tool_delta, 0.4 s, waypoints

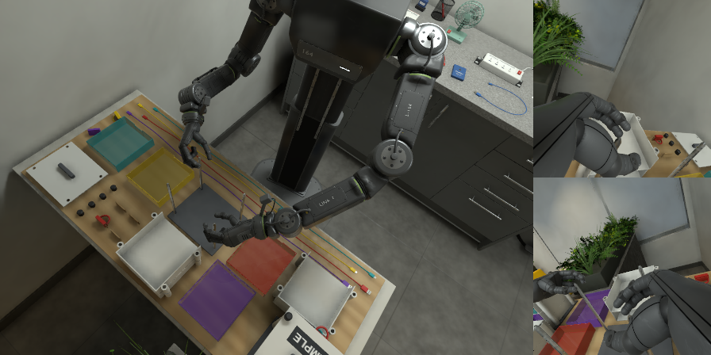R -77 797 515, 63 43 -65, -72 0 -70, 28, tips 13 19 104, 20 60 105, 5 60 105, -8 34 55, -18 33 50. L -33 797 327, -73 42 54, 59 0 81, 28, tips 13 -19 104, 20 -59 105, 5 -60 105, -9 -34 55, -18 -33 50. Base. Camera 1010, 12 85 51, 99 -14 0

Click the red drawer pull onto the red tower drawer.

R536500483500500500499t500501500i500498500m500499500r500500500l500500500 L535501483500500500501t500500500i500499501m500499500r500500500l501500499 B500500500
